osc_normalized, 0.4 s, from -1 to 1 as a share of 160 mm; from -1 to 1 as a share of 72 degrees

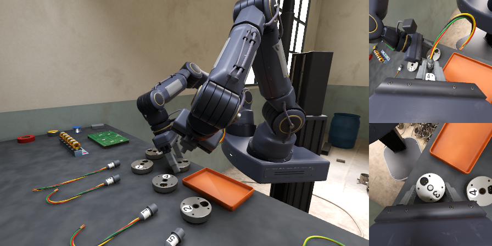R 417 211 20, -40 12 -91, 28 96 0, 71. L 400 309 127, 11 -78 -61, -83 27 -49, 19. Camera 468 832 321, -11 -96 -25, -99 11 2

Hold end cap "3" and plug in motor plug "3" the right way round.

[0.000, 0.001, 0.000, 0.001, 0.000, 0.025, -0.12, -0.107, -0.248, -0.151, -0.281, 0.255, 0.294, 1.00]
